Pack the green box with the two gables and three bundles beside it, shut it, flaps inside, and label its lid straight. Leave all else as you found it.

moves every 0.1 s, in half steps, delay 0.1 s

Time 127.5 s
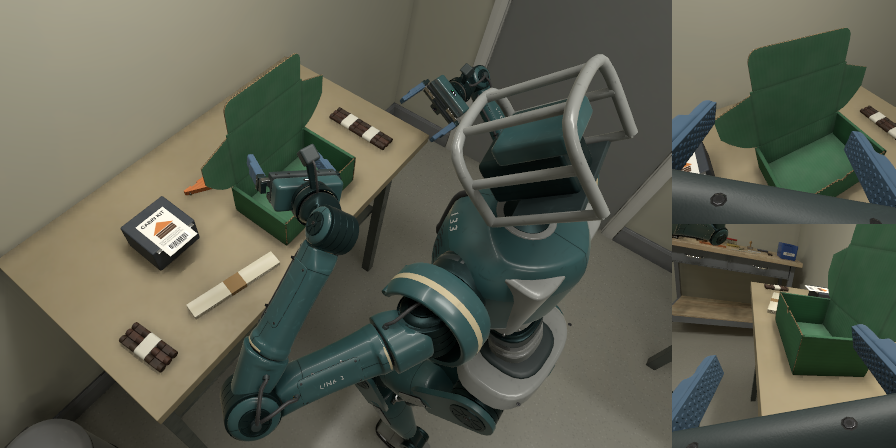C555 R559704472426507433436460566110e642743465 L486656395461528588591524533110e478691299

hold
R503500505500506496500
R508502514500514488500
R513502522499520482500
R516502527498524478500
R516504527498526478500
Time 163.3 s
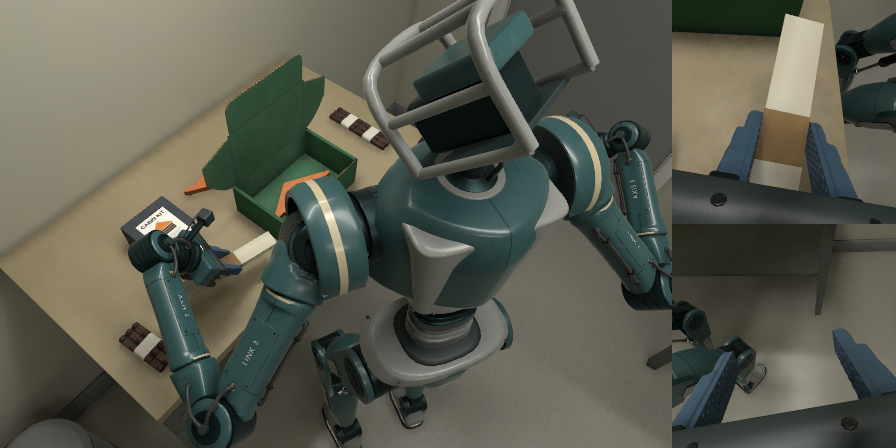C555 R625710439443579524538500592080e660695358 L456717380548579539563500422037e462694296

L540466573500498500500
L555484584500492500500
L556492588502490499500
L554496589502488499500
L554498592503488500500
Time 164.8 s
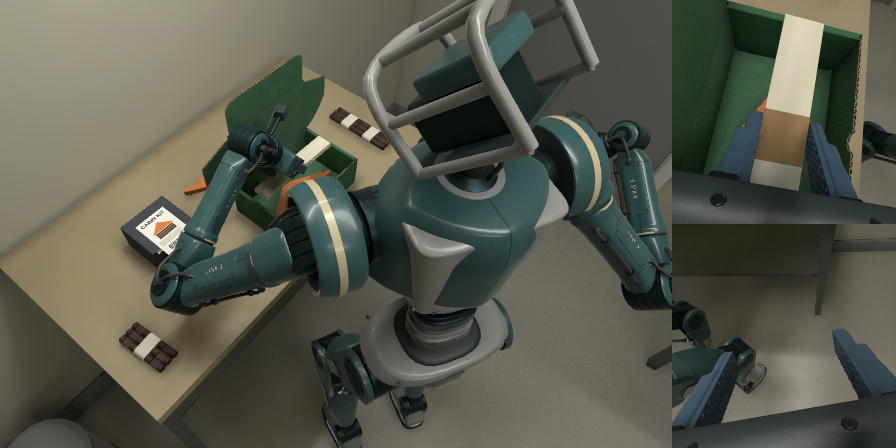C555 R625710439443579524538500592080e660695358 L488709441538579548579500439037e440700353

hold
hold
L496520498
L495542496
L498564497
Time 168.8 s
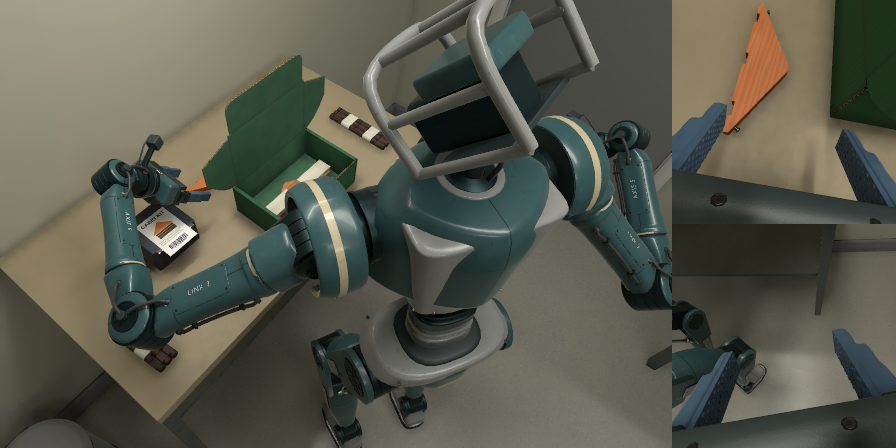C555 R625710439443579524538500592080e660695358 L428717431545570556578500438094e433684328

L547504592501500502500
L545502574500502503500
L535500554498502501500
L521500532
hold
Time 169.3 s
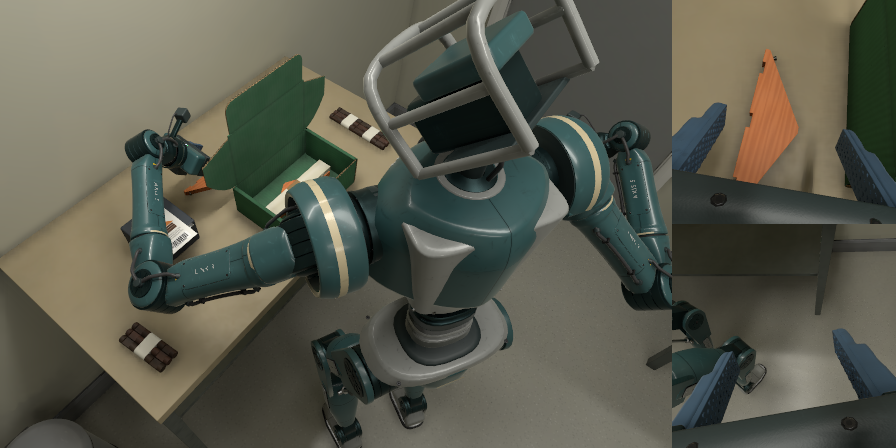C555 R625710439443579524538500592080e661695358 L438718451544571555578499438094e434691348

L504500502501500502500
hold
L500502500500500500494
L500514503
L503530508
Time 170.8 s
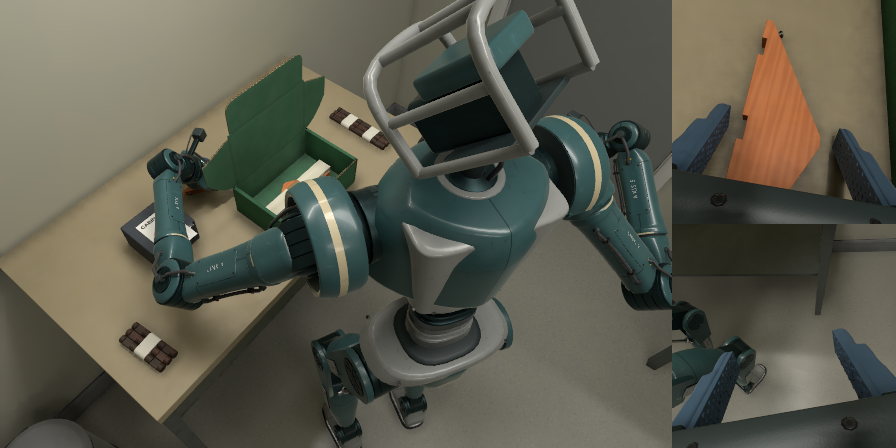C555 R625710439443579524538500592080e660695357 L441738456544571555578500438088e440700353

L500500500500502500460
L500500500500500500460
hold
hold
hold
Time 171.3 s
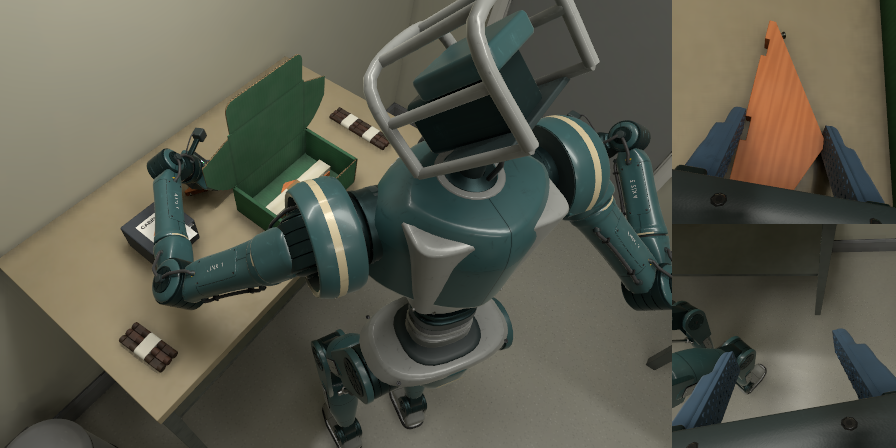C555 R625710439443579524538500592080e660695357 L441738456545571555578500437064e440700353

L500498500
L500490500
L500476500
L500460503
L498452501
L500454500
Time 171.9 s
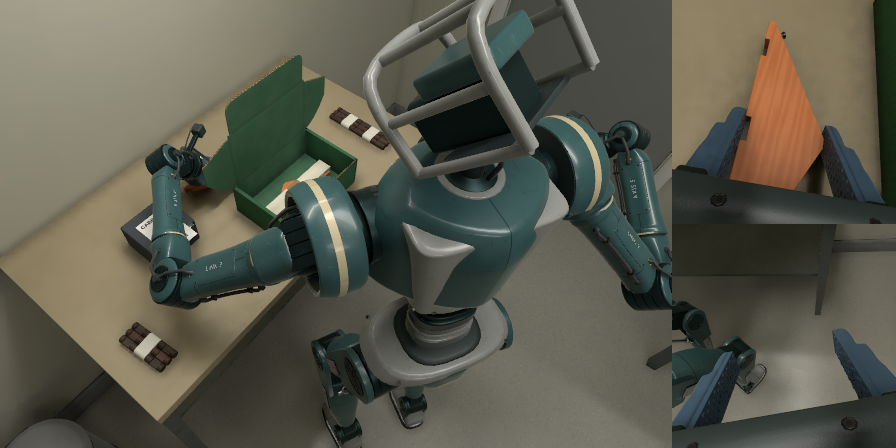C555 R625710439443579524538500592080e660695357 L441732456545571555578500437063e438697353

L500464500
L498476501
hold
hold
L489490486
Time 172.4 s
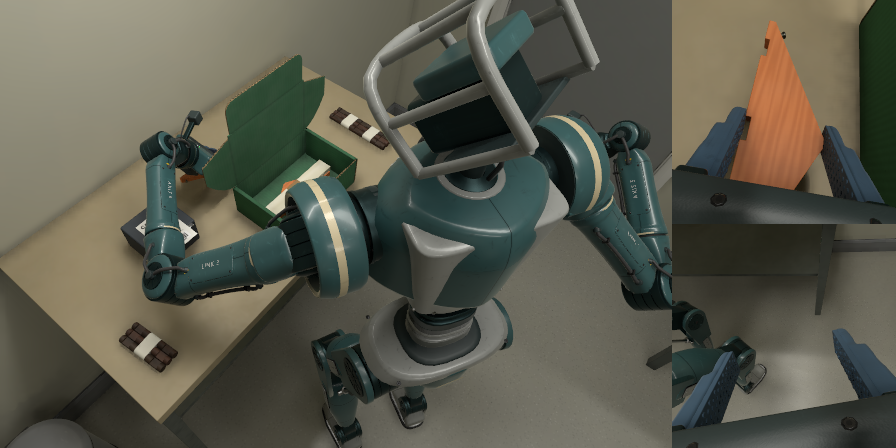C555 R625710439443579524538500592080e660695357 L441725456545571555578500437063e437695353

L476476468
L463462450
L452454439e481472452
L447448432
L446448428
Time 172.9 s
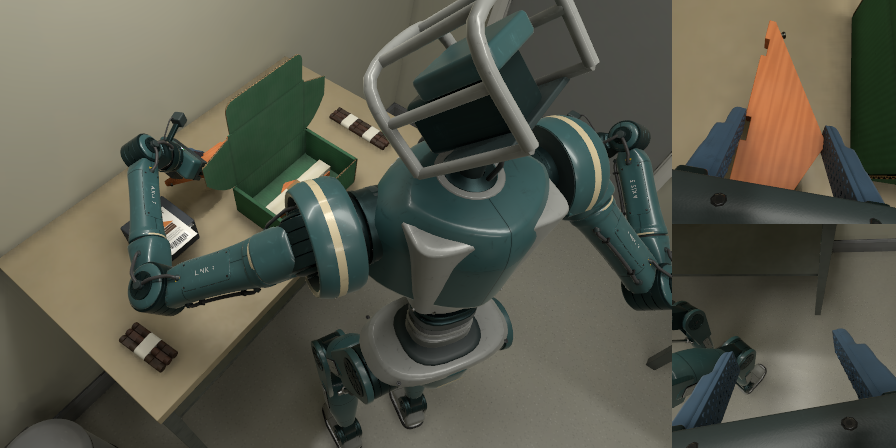C555 R625710439443579524538500592080e660695358 L434718446544571555578500437063e433690345

L450450423
L453456418
L457458412e498454434
L463462410e506468438
L470468407e517492442
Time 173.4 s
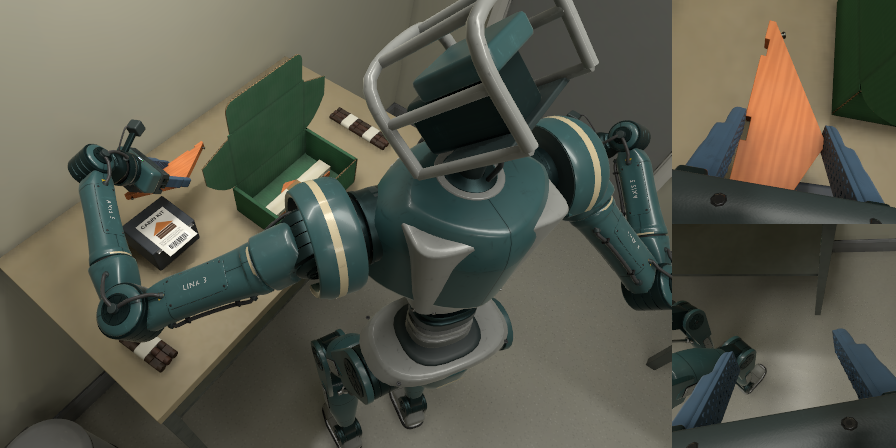C555 R625710439443579524538500592080e660695358 L420705424544570555578501437063e430678328

L475470404499502498500e526516451
L486474398
L497482397
L520490400
L543496410e555538446
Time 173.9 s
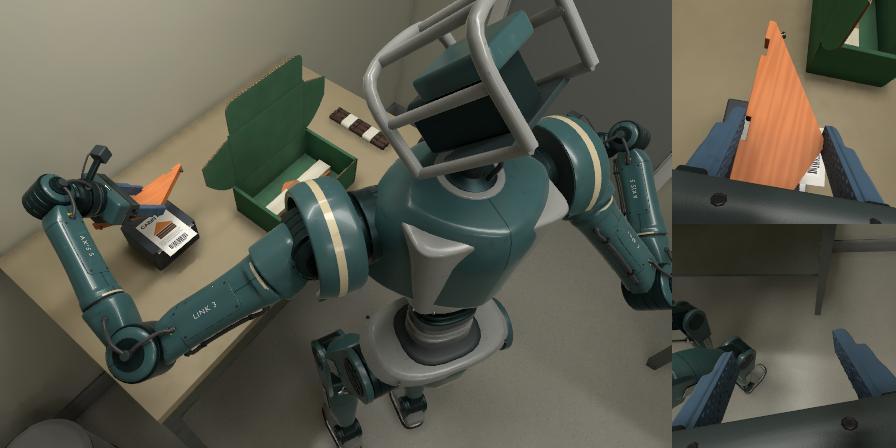C555 R625710439443579524538500592080e660695358 L415698398545570555577501436063e438682314

L570504437e556526445
L592510469499502498500e556528455
L600512503e547530472
L599514526e535526486
L595516546
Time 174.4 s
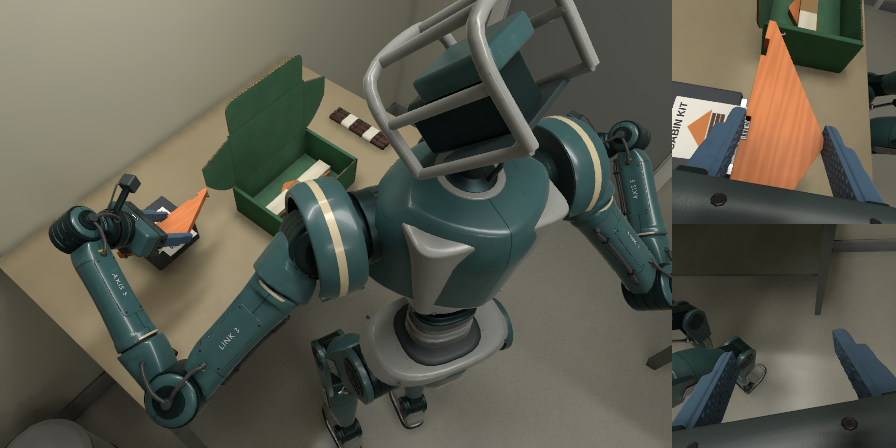C555 R625710439443579524538500592080e660695358 L434698385545571554577501436063e452691302

L587516560
L580514567502498499500
L580514573
L576512575
L573512578502496499500
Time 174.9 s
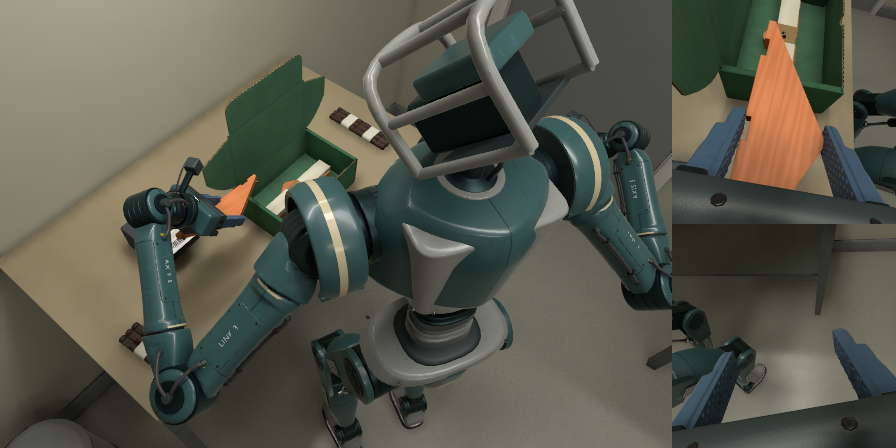C555 R625710439443579524538500592080e660695358 L457703401545571554577500436063e451693304

L568512581
L566512585e445484574
L562512583503498500500e455496586
L560512583503496500500e472520596
L558512581e495544604
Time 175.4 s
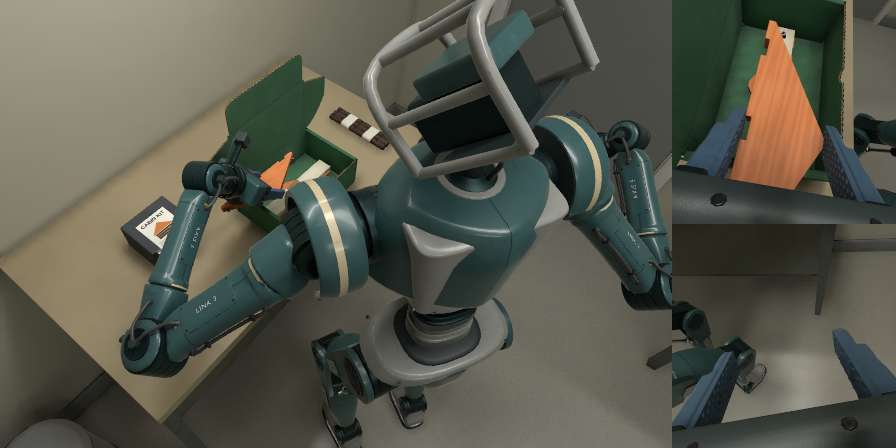C555 R625710439443579524538500592080e660695358 L477706424544571555578500437063e436690326

L557510580
L549508568
L537506550500498500500
L520502527
hold
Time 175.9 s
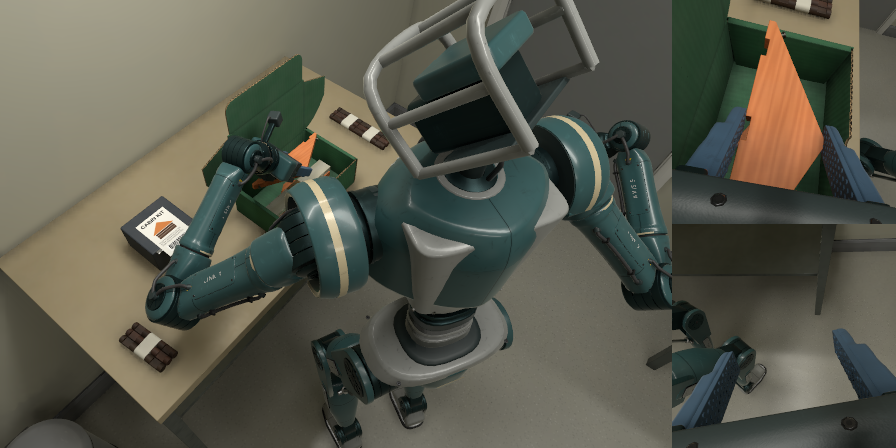C555 R625710439443579524538500592080e660695358 L488709440544571555579500438063e440700345

hold
hold
L500518500
L500538500
L500556500
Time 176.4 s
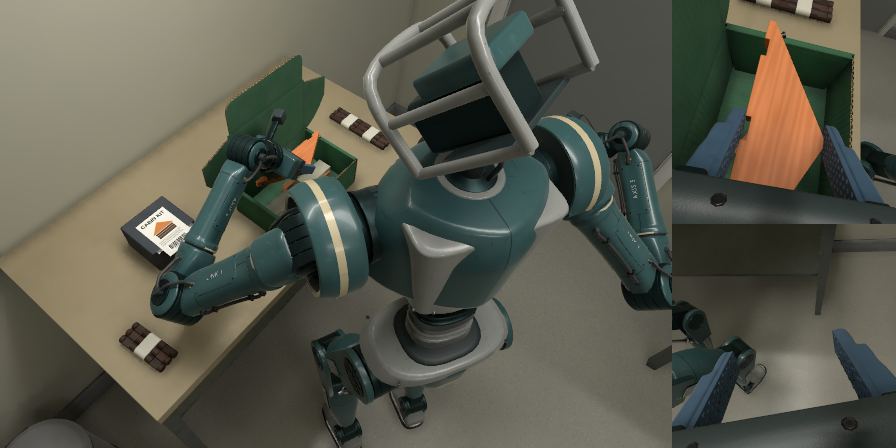C555 R625710439443579524538500592080e660695358 L489710441543571556579500439063e440701346

L500566500
L502564499
L502556499
L500542497
L499532498501500502517
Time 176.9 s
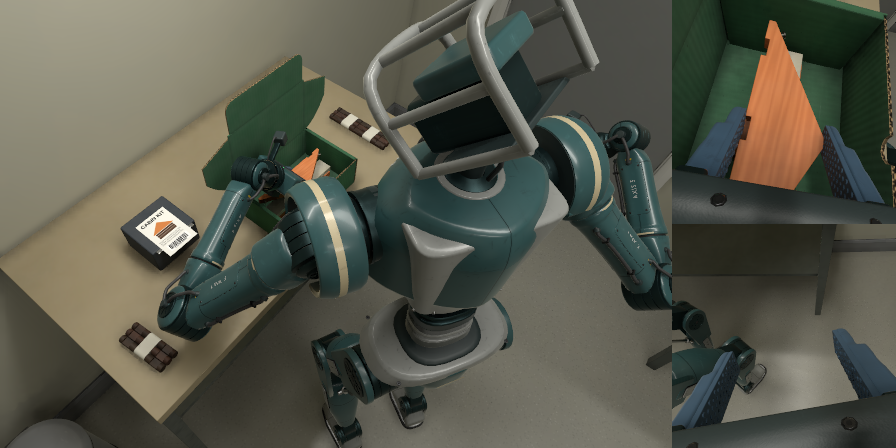C555 R625710439443579524538500592080e660695358 L489726442544571556579500439063e444704341

L500518500
L500506500500500500500
hold
hold
hold
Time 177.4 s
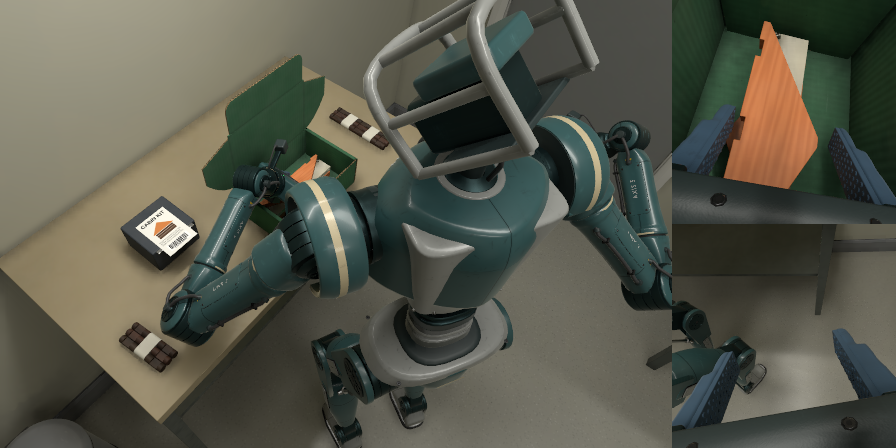C555 R625710439443579524538500592080e660695358 L489730442543571556579500439080e445705339

R489502518502498503505 L498478497
R476506541502494506500 L495456494
R462510563502492509500 L489438488
R450510577503494510500 L483430480
R436510581504498509505 L464436459500500497500e470454460
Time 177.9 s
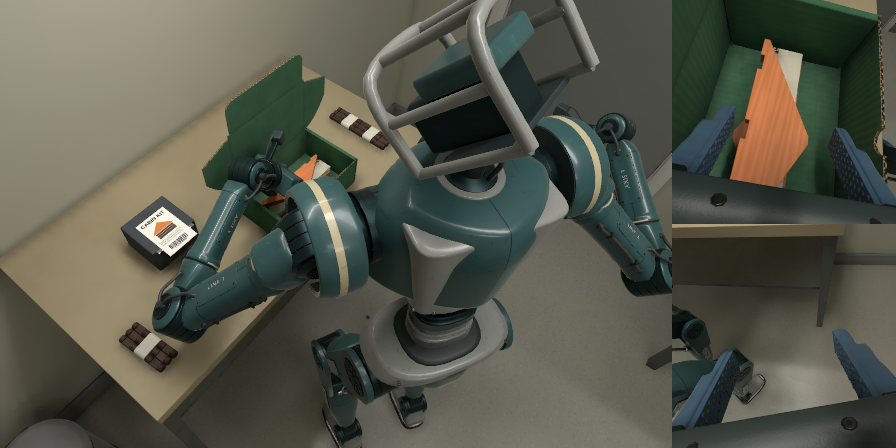C555 R619711449438575522534501594080e664697366 L487720439543571556579500439080e442702339

R428510577505502506505 L451450442502498496500e471438424
R424508565502504503497 L445464434503498498500e476426408
R425506556501508502500 L446470435503500498500e490430407
R423506550501510502500 L446476435503500498500e514456412
R420508547501512502500e492506573 L446478435503496498500e539496418
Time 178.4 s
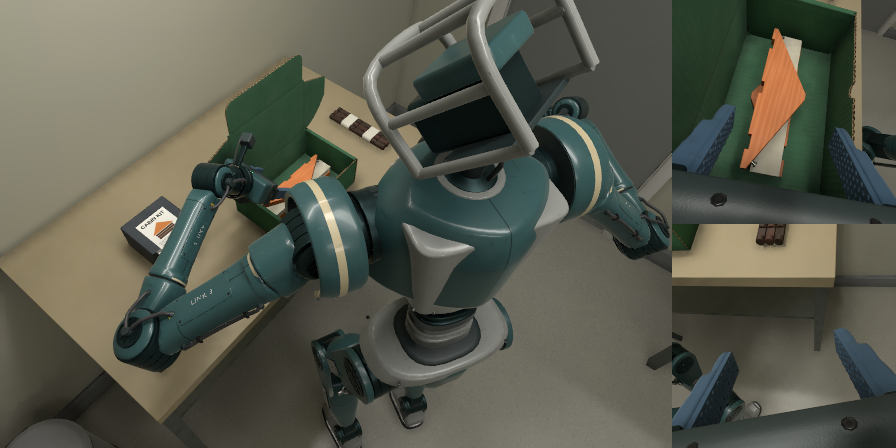C555 R597714469436573526538500593082e668698393 L473708422544568559580500440080e437684316

R416508545500514500500e483510578 L442480433502494499500e558524427
R411508544500514500500e471514584 L436482428502492499500e566530435
R405508547501514502500e455524584 L429484426500488500500e567528442
R404508545501514502500e437536580 L423486430499484498500
R404508545501514502500e421542572 L421484444499480498500
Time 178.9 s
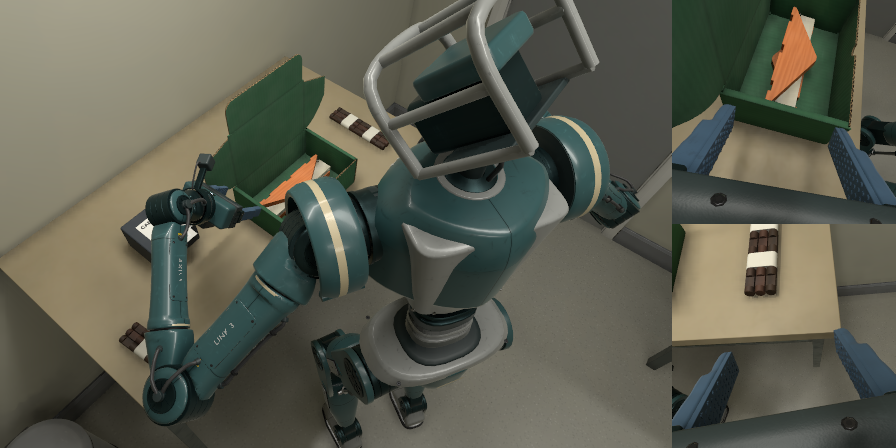C555 R576717480439573533548500588082e662701411 L458703405540567563584501446080e451689302

R401510544501514502500e410544563 L419480466498474501500
R400508543501512502500e402540556 L428474494497468502500
R401508542501512502500 L448468521498466501500
R401508545501510502500 L474458535500464500500
R405506544501510504500 L498452534500464500500
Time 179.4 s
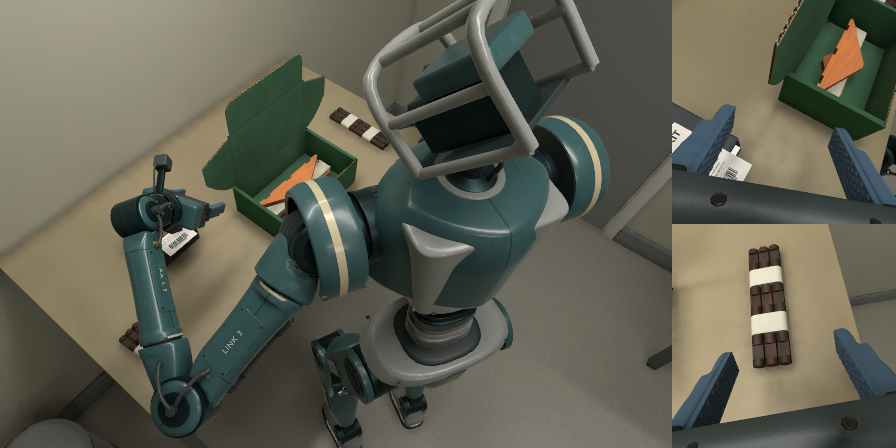C555 R547719493443572540558500582082e633712430 L441694403520567571596500473080e453689299

R416504538501508504500 L512452526500466500500
R433504528501506502500 L516456515503472500500
R456502518501504502500 L514468509503480500500
L508484504
R496498501
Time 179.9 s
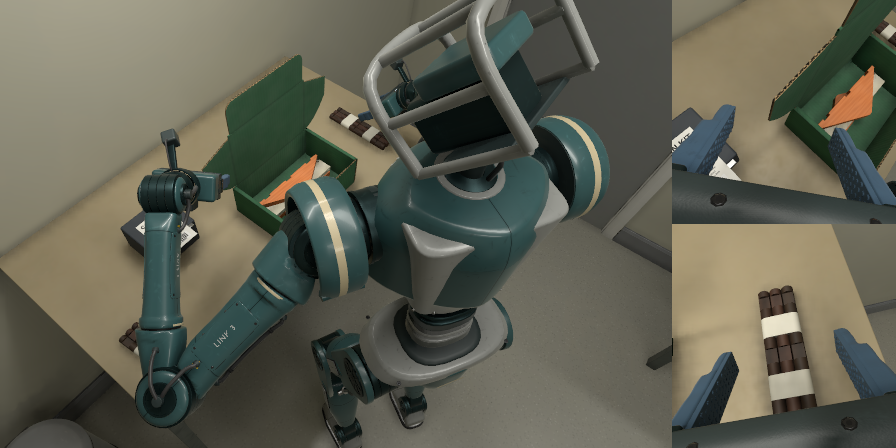C555 R532720499444571543561500579082e619713436 L444685407504567574600500494080e449686301

hold
R499500498
hold
R497502500500500500494
R494516502
R490534503
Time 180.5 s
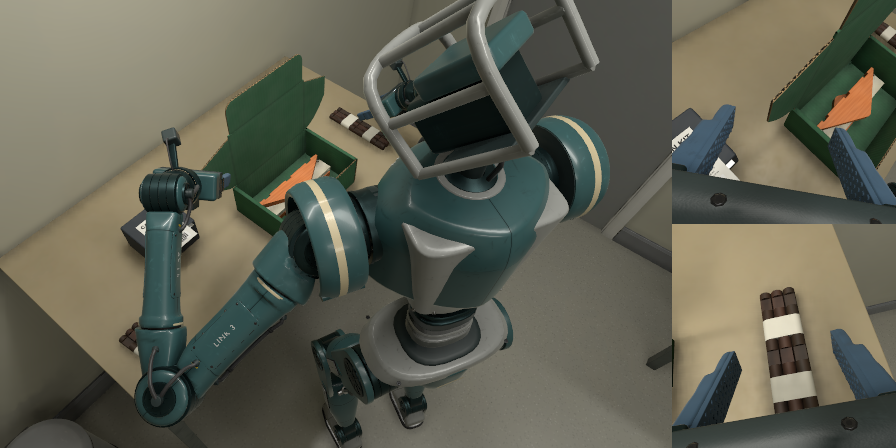C555 R531721499444571543561500579076e618713435 L444685407504567574600500494080e449686302

R486552505
R482560506
R482558506
R486548505
R492540506
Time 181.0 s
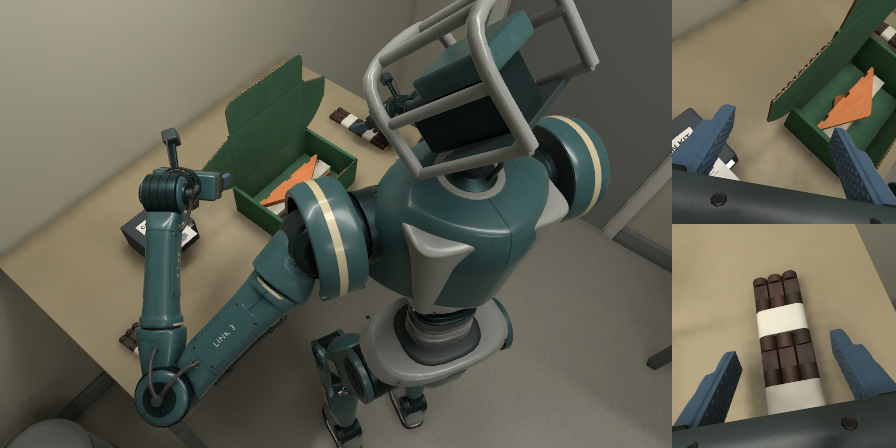C555 R527734501444571543561500579076e616715433 L444685407504567574600500494080e449686302

R494534505
R495522504
hold
R500502500500500500460
R500502500500500500460
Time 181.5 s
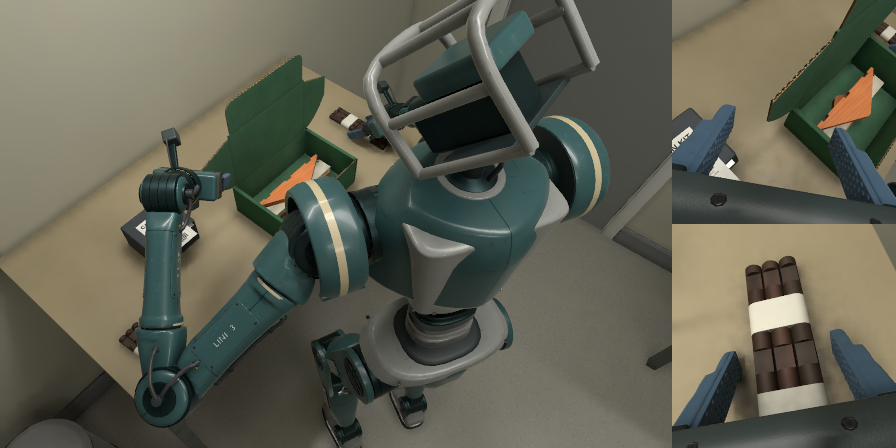C555 R526740501444571543561500579076e615716431 L444685407504567574600500494080e449686302

R500502500500500500460
R500502500500500500467
hold
hold
R501500502
R501488502
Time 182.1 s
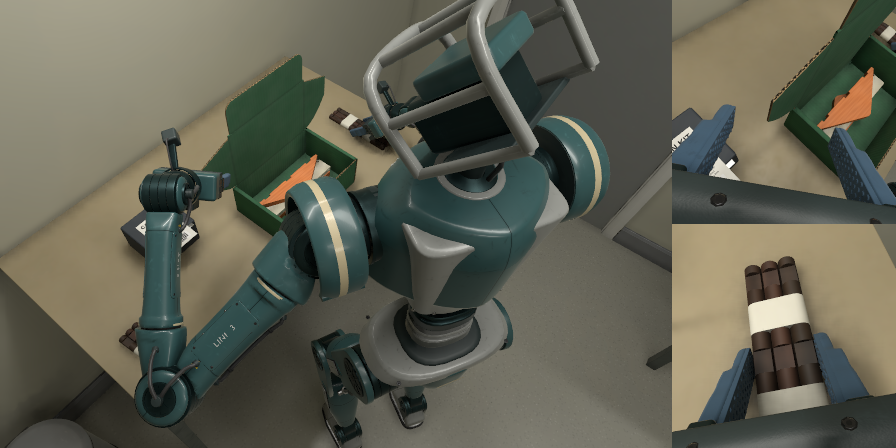C555 R526740501444570543561500579050e615716431 L444685407504567574600500494080e449686302

R501474502
R498458501
R498450501e491494512
R499454498
R499466498
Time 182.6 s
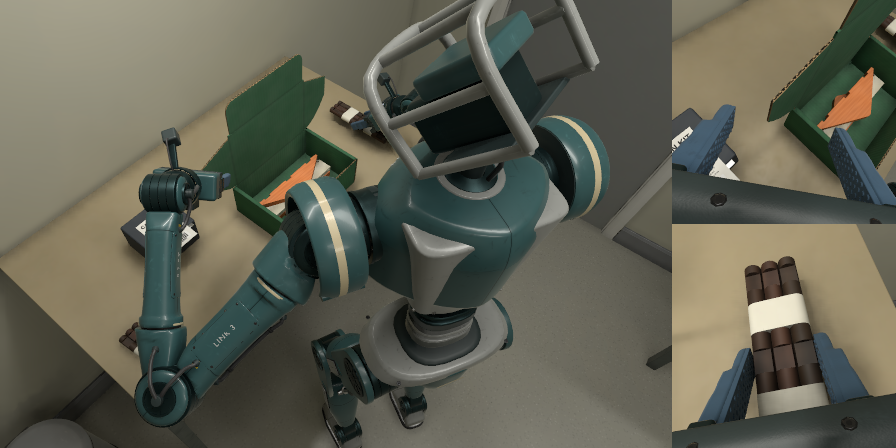C555 R526733502444570544561500579050e614715433 L444685407504567574600500494080e449686302

R500480500
hold
hold
hold
R510488483500492500500
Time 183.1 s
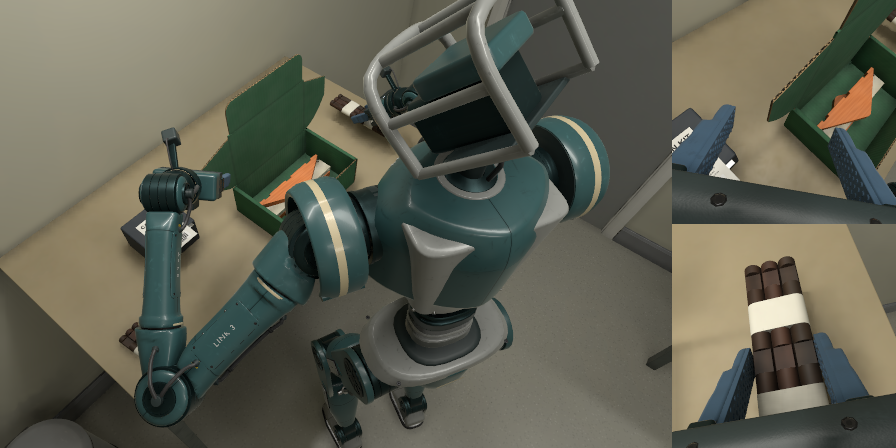C555 R526728501444570543561500579050e614714435 L444685407504567574600500494080e449686302

R520474463500482500500
R527460442500474500500
R529450428500466500500
R522448423499462498500
R512448423499462498500
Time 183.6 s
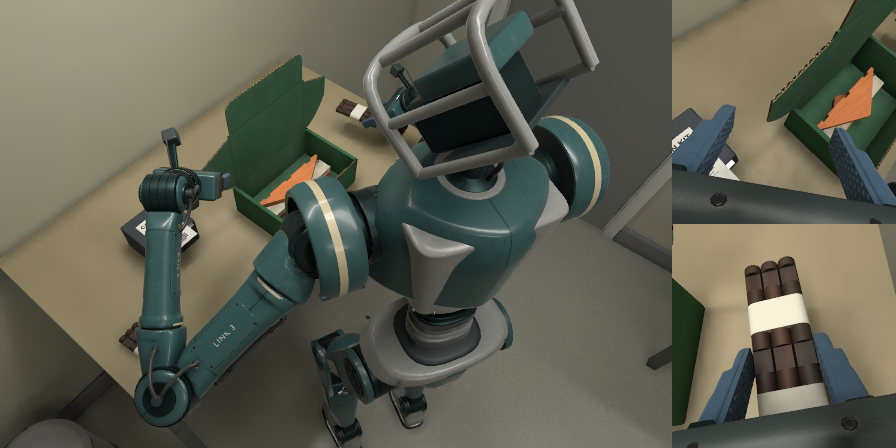C555 R532719488436570531543500590050e624713434 L444685407504567574600500494080e449686302

R499450426500462500500e516486511
R488454427500462500500e500490513
R476462431500462500500
R465468436498460501500
R457476442497462500500
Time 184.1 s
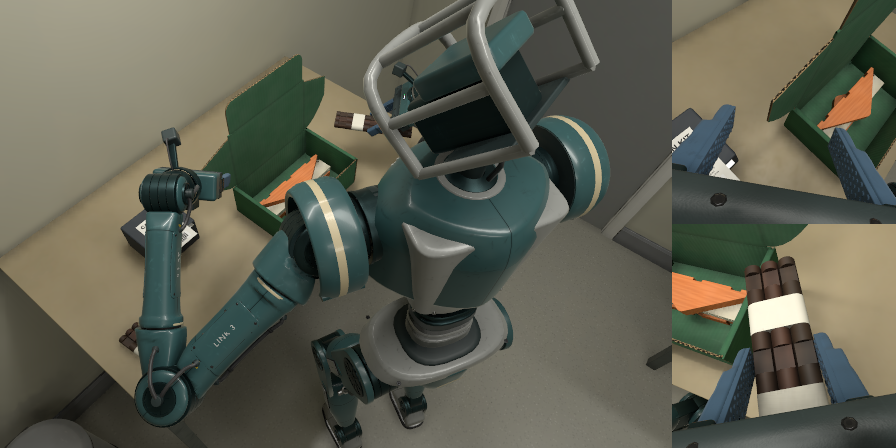C555 R530707469430571507510499600050e627709438 L444685407504567574600500494080e449686302

R453482448499462498500
R448488451500462500500
R444494455500462500500
R442500459500464500500e438496514
R441504462498464501500
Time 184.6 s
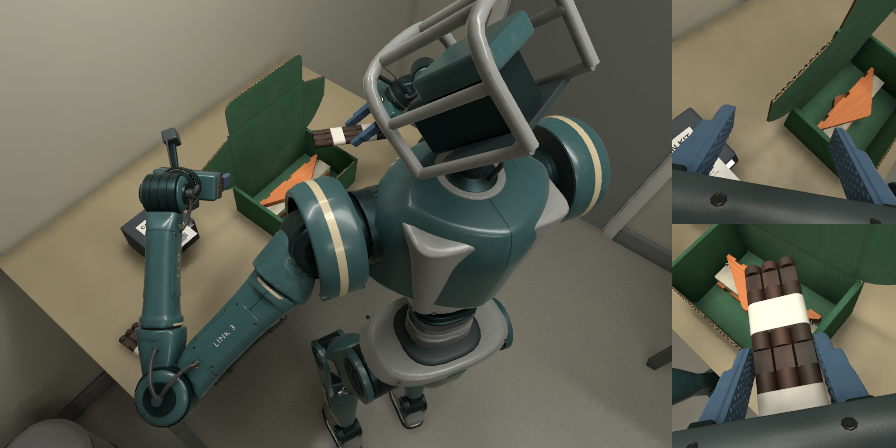C555 R516703455432571482474500597050e615706445 L444685407504567574600500494080e449686302

R440508463498462501500
R439510466501462502500
R439514468501464502500
R440516470500464500500
R438518471500464500500
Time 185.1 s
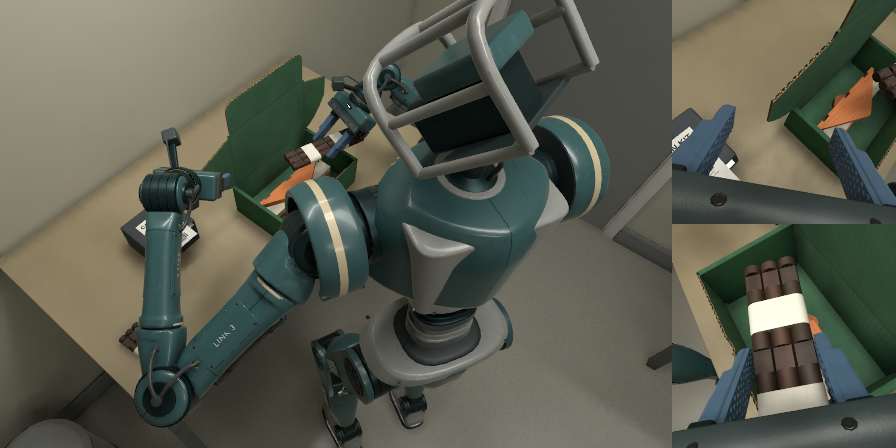C555 R500706446442571459442500582050e597703448 L444685407504567574600500494080e449686302

R440520473500464500500
R448518477500468500500
R457514482501474502500e443482490
R476508491501486502500
hold
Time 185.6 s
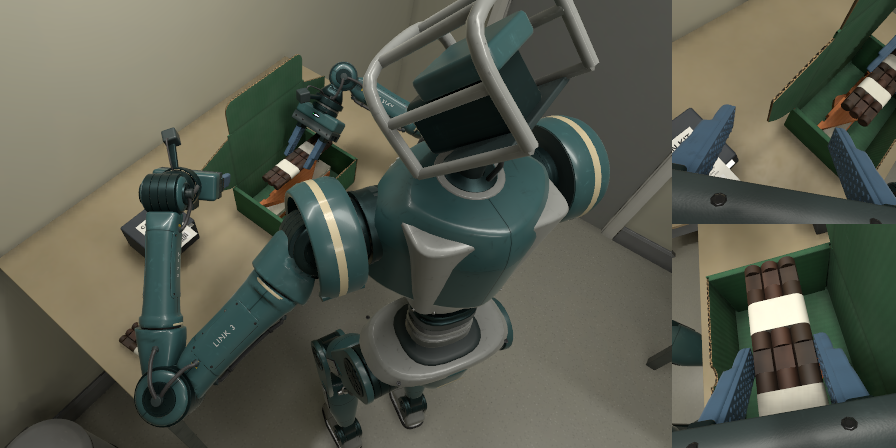C555 R486711439457571444421500561050e579697447 L444685407504567574600500494080e449686302

hold
hold
R499522498
R498546497500498500500
R498564497
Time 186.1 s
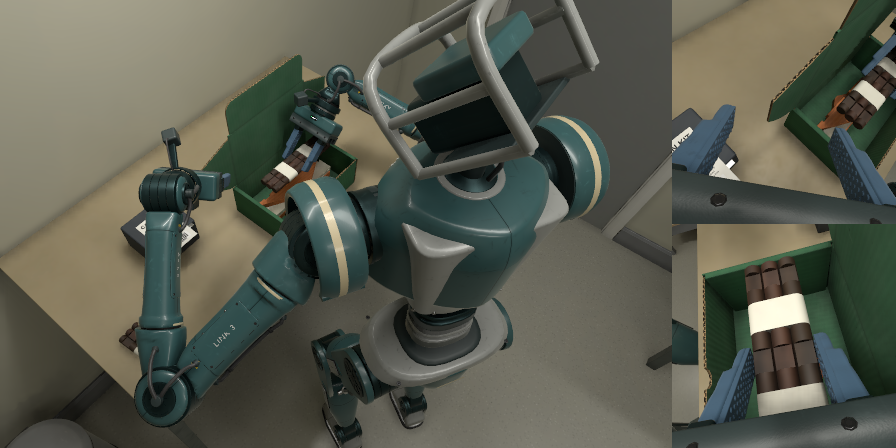C555 R486714439457571444421500561050e578697447 L444685407504567574600500494080e449686302

R499568498500498500500
R500558500
R500540500500500500518
R500520500
hold
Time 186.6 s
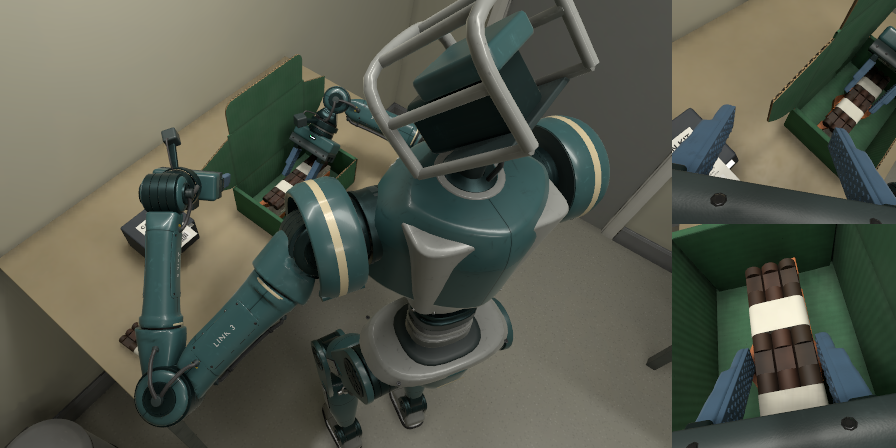C555 R485728439458570443420500560062e579701443 L444685407504567574600500494080e449686302

hold
hold
hold
R504482505
R508460507
R512438503
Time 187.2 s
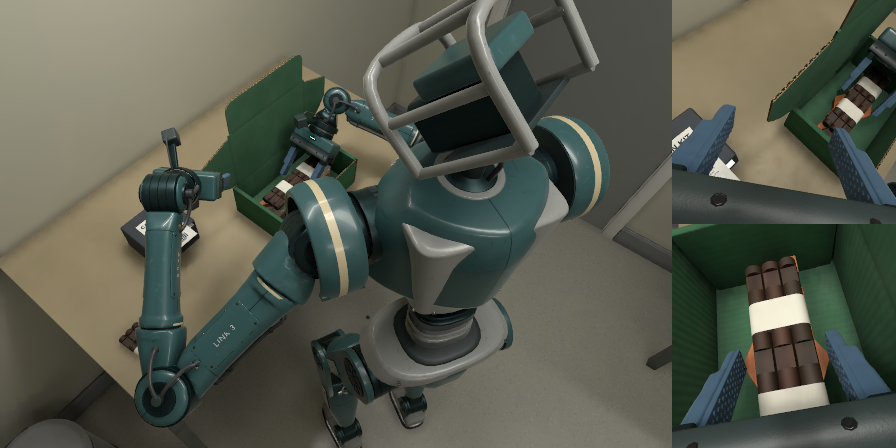C555 R486727439458571443420500560068e579701444 L444685407504567574600500494080e449686302

R517428492502500499500e507490512
R523434468500500500500e512504503
R525448444e519514496
R521466442e516516491
R515484454
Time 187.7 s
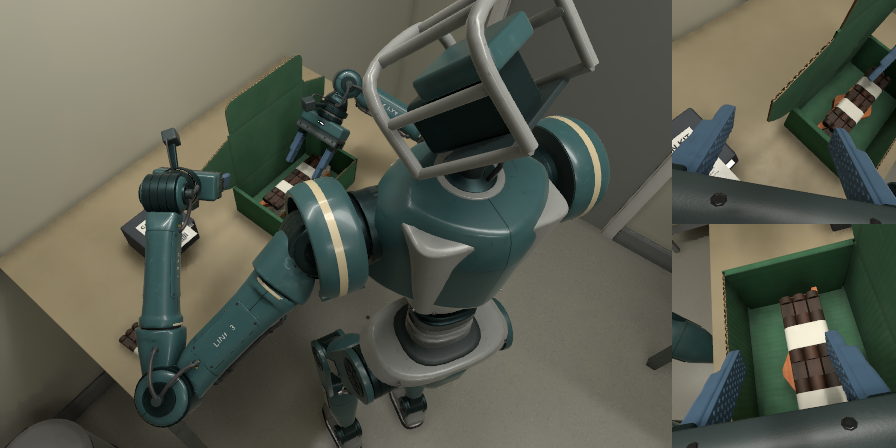C555 R491711433457571444420499560068e582700446 L444685407504567574600500494080e449686302

R506496475
hold
R499500498
hold
B500500501
B499497507
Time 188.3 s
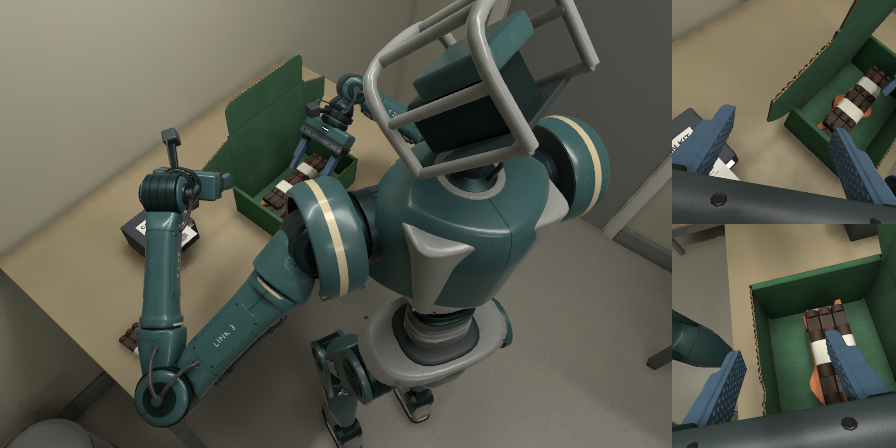C555 R493709427457571444420500560068e583702445 L444685407504567574600500494080e449686301

B497493520
B496487534
B495483548
B493479559
B492476567
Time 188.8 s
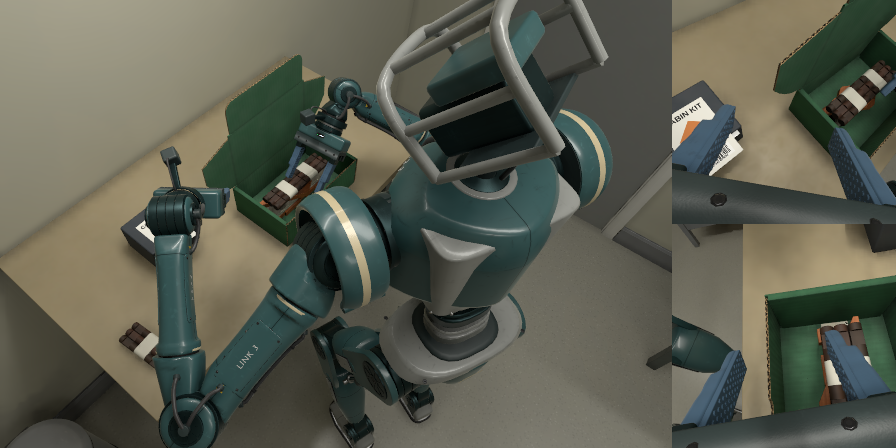C555 R491709419464571439414500550068e580702447 L445685394496567574600500506080e460686292

B492474571
B492472574
B492473573
B493475569
B493477563
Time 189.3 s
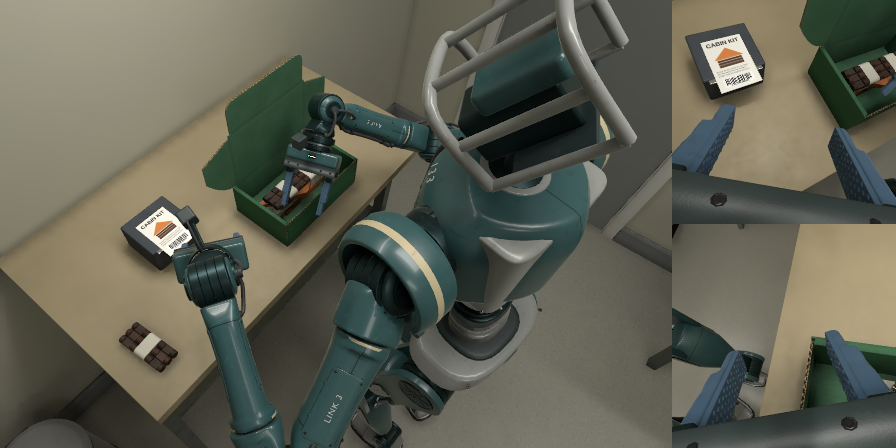C555 R492708402482571432403500525068e570702452 L455685365476567570595500532080e495686271

B494480554
B495485543
B497490530
R498500500 B498495515
hold
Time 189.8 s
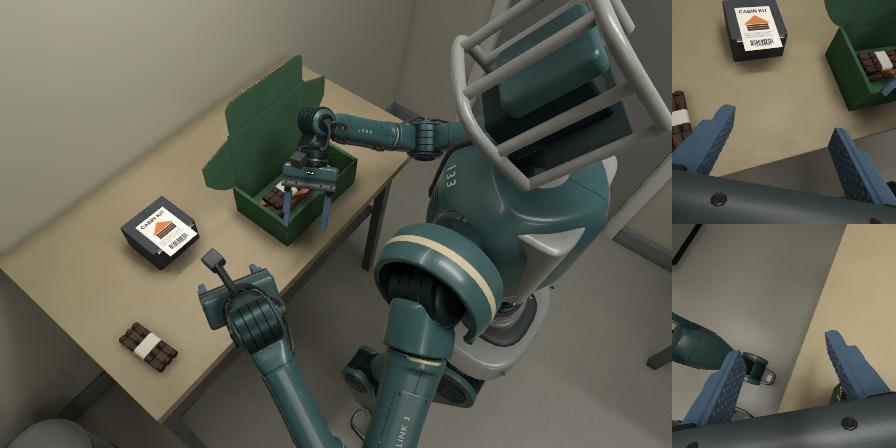C555 R495708391493571430400500509068e563702454 L464685349465567566588500547080e522686262

hold
hold
hold
hold
E490499
E465496
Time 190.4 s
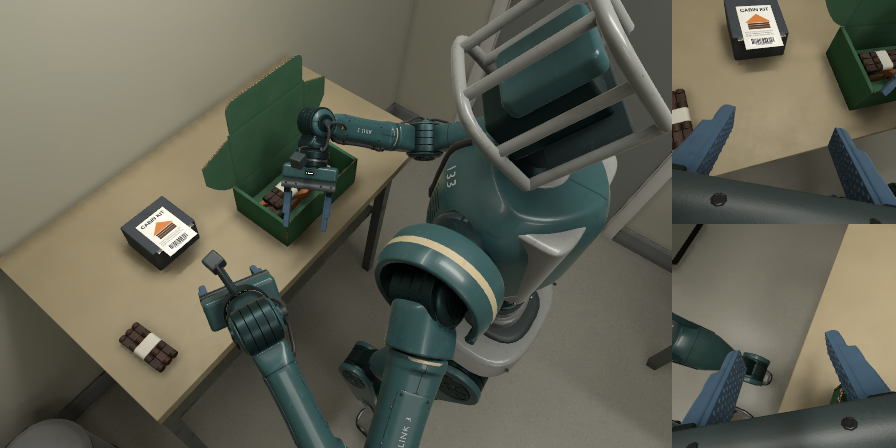C555 R495708391493571430400500509068e562702454 L464685349465567565588500547080e523686262

E432492
E406489
E397488
E410490
E440493
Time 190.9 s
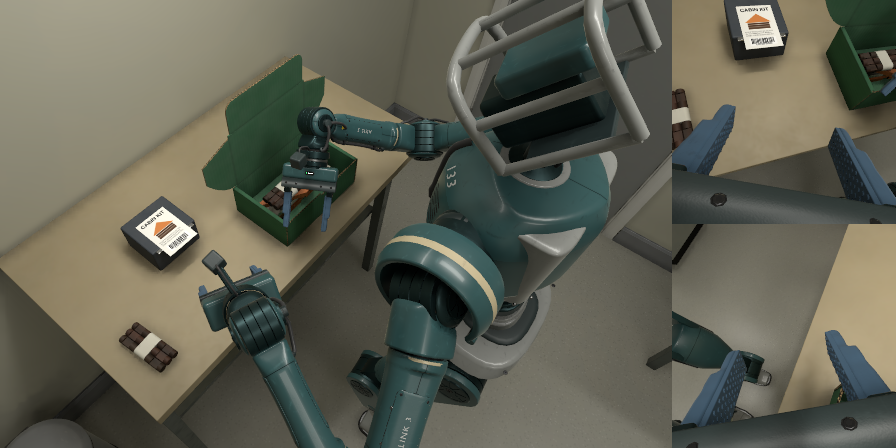C555 R495708392493571430400500509068e562702454 L464685349465567565588500547080e523686262

hold
hold
hold
hold
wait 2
R509498518500508500500 L481508492500498500505
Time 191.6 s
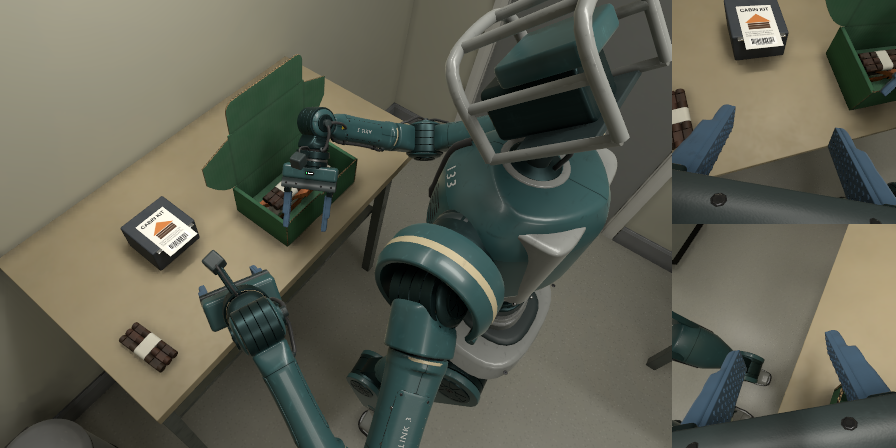C555 R495708392493571430400500509068e562702454 L464685349465567565588500547080e523686262

R518496541500518500500 L460516483499496498500
R529494566498528501500 L438528477497490500500
R536494578497534500500 L424540472497486500497
R539492586497536500500e578520541 L420554473497478500500
R541490587498534501500e580516537 L422566476497470500500
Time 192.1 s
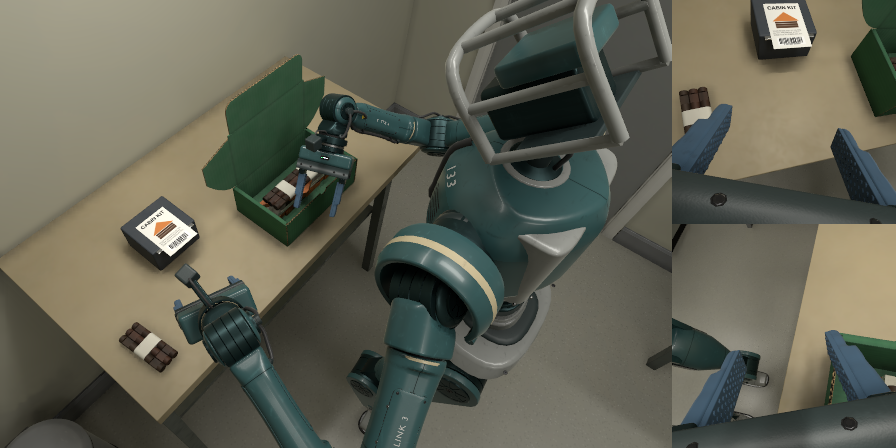C555 R501707406477570432405500531068e579706464 L449692343460568561584500555085e520685262

R543490588500536500500e585508536 L426572478496466498500
R545488589500536500500e587502532 L429574479495464496500
R544488592498536501500e587498529 L431574482496464498500
R545488594498536501500e590496527 L436570485499466498500
R547486595498536501500e587490522 L450554490500474500500
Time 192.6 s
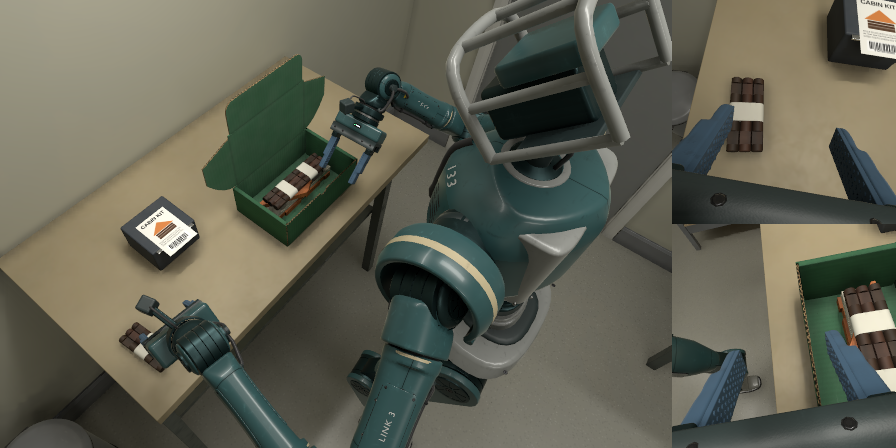C555 R512704428457569442419499559068e598707472 L431709339447571546565500576082e515684263

R547484595498536501500 L464538492500482503500
R547486590498536501500 L482520496500490503500
R547488585500536500500
R547488580500536500500e577484499 L500502500500498500500
R547488575500536500500e571486491
